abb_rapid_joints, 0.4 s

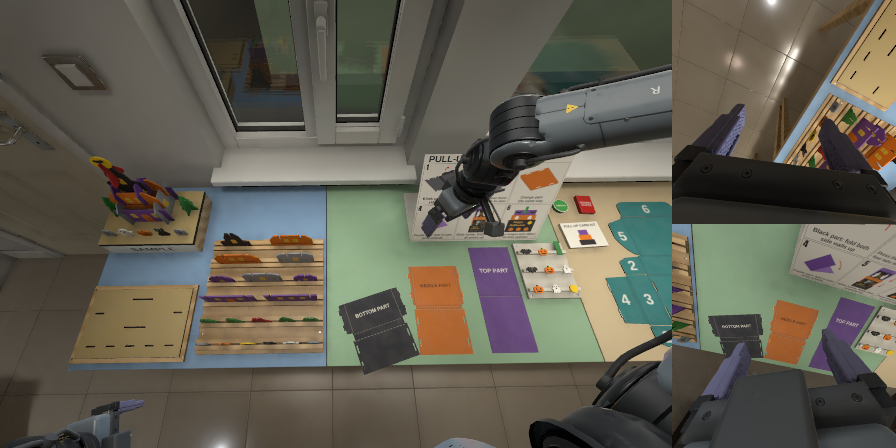R joints -35 129 8 125 -46 9 143, 370 -384 301, 0 0 -100, 0 -100 0, 94. L joints 62 83 -80 138 -81 -15 43, 271 355 251, 0 0 -100, 98 -17 0, 94. Torso joints 597. Base. Head -26 64. Camera 216 -27 884, 40 -20 -90, -44 -90 0
T_ROB_R: MoveAbsJ [-34.5,128.8,8.3,124.8,-46.2,9.0,143.4], vmax, fine, tool0;
T_ROB_R: g_MoveTo 94.0;
T_ROB_L: MoveAbsJ [62.3,83.3,-79.6,138.1,-80.7,-14.8,43.4], vmax, fine, tool0;
T_ROB_L: g_MoveTo 94.0;
Set_torso [596.6];
Set_base [0.0,0.0,0.0];
Set_head [-26.2,63.7];

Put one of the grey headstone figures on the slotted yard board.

T_ROB_R: MoveAbsJ [-34.5,128.9,8.2,124.8,-46.3,9.1,143.4], vmax, fine, tool0;
T_ROB_L: MoveAbsJ [62.2,83.3,-79.6,138.3,-80.6,-15.0,43.5], vmax, fine, tool0;
Set_base [16.9,48.5,-10.0];
